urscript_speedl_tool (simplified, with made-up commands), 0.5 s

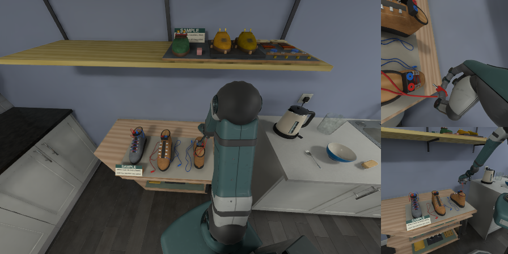R 103 645 603, 35 91 23, -48 -3 88, 1, tips 19 34 107, 22 54 109, 6 46 62. Base. Head -25 44. Camera 900, 0 69 73, 100 0 0

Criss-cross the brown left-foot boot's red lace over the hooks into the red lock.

speedl(in_tool([0.012, 0.008, 0.010, -0.34, -0.54, -0.27]), a=5)
rq_move(255)
set_thumb([0.000, 0.000, 0.000])
set_index([0.000, 0.000, 0.000])
set_middle([0.000, 0.000, 0.000])
set_base([0.000, 0.000, 0.000])
set_head([0.00, 0.00])
